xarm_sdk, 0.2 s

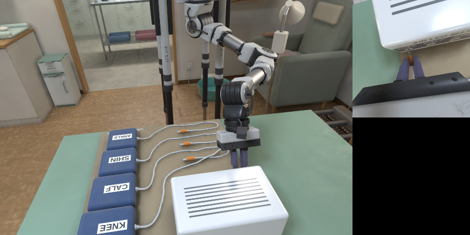R 916 -61 66, 43 -2 -90, -4 -100 1, 14. Base. Camera 1332 -296 574, -82 12 -57, 18 98 -6
arm.set_servo_cartesian([915.7, -60.7, 66.5, 179.5, -25.8, -2.1])
arm.set_gripper_position(105)
base.move(0.0, 0.0, 0.0)

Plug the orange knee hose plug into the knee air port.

arm.set_servo_cartesian([924.6, -60.6, 67.5, 179.5, -25.9, -2.1])
arm.set_gripper_position(1)
